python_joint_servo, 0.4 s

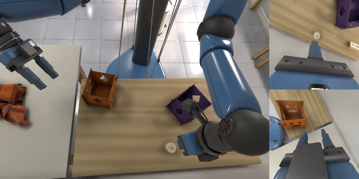R joints 25 14 98 49 -102 -106, 545 -250 181, 34 66 -67, 91 -5 41, 50. L joints 2 31 79 5 -106 28, 627 217 162, 8 -9 -99, -47 87 -11, 0. Torso joints 731. Base. Camera 686 41 620, -39 -2 -92, -24 97 8
right.servo_j([0.433, 0.237, 1.705, 0.855, -1.788, -1.856])
right.gripper.move(0.050)
left.servo_j([0.039, 0.549, 1.383, 0.093, -1.855, 0.487])
left.gripper.move(0.000)
torso.move(0.731)
base.move(0.000, 0.000, 0.000)

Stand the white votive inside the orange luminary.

right.servo_j([0.433, 0.236, 1.706, 0.855, -1.788, -1.856])
left.servo_j([0.015, 0.589, 1.129, 0.014, -1.706, 0.428])
left.gripper.move(0.058)
